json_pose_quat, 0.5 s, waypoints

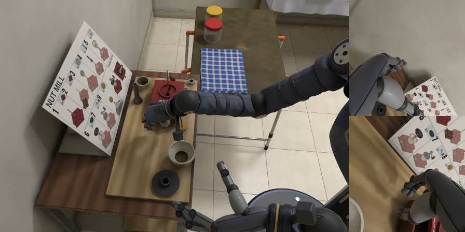R 622 -268 59, -5 -25 -97, 98 -18 0, 28, tips 15 25 125, 24 68 126, 6 68 126, -10 40 66, -22 39 60. L 534 101 362, 54 -84 -9, -79 -54 29, 96, tips 15 12 123, 21 -106 124, 4 -106 125, -13 -107 122, -28 -104 102. Base. Camera 598 330 900, -4 -60 -80, -100 7 -1
{"right": {"position": [0.622, -0.268, 0.059], "rotation": [0.083, 0.760, 0.637, -0.100], "gripper": 0.028, "thumb": [0.015, 0.025, 0.125], "index": [0.024, 0.068, 0.126], "middle": [0.006, 0.068, 0.126], "ring": [-0.010, 0.040, 0.066], "little": [-0.022, 0.039, 0.060]}, "left": {"position": [0.534, 0.101, 0.362], "rotation": [0.406, 0.692, -0.256, 0.540], "gripper": 0.096, "thumb": [0.015, 0.012, 0.123], "index": [0.021, -0.106, 0.124], "middle": [0.004, -0.106, 0.125], "ring": [-0.013, -0.107, 0.122], "little": [-0.028, -0.104, 0.102]}, "base": [0.000, 0.000, 0.000]}

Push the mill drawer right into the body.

{"right": {"position": [0.622, -0.274, 0.049], "rotation": [0.082, 0.761, 0.636, -0.099], "thumb": [0.015, 0.026, 0.124], "index": [0.024, 0.068, 0.125], "middle": [0.006, 0.068, 0.125], "little": [-0.021, 0.039, 0.060]}, "left": {"position": [0.534, 0.100, 0.362], "rotation": [0.406, 0.691, -0.256, 0.540]}, "base": [0.000, 0.000, 0.001]}
